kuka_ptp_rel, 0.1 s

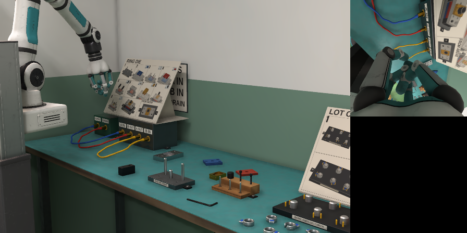R joints -10 4 123 -11 46 103, 500 42 253, 15 -12 -98, 6 -99 13, 14, tips 0 -13 140, -22 7 85, -4 0 132, -16 22 146, 14 6 110. Torso joints 698. Base. Camera -1029 -1498 531, 79 59 -18, 60 -80 -1

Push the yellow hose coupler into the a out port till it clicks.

PTP_REL {A1 0.06, A2 0.01, A3 0.00, A4 0.01, A5 -0.02, A6 -0.07}
GRIP(14.7)
SET_thumb({thumb_x 0.0, thumb_y -1.1, thumb_z 0.7})
SET_torso({t1 9.0})
